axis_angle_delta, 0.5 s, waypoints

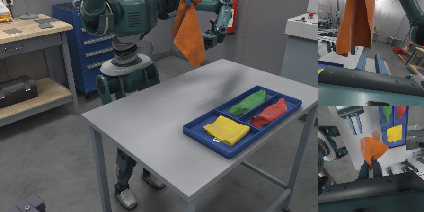R 434 -54 469, 0 0 -100, 100 0 0, 12. L 384 35 277, 0 -100 0, -100 0 -2, 24. Base. Camera 1198 -885 665, -65 58 -49, 68 74 -2

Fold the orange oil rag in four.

right position: 0.0 0.0 0.0; rotation: 0.98 0.19 -0.08 0.7; gripper: 0.7
left position: -0.2 -3.7 0.1; rotation: 0.90 -0.07 0.43 1.1
base: 0.0 0.1 0.0
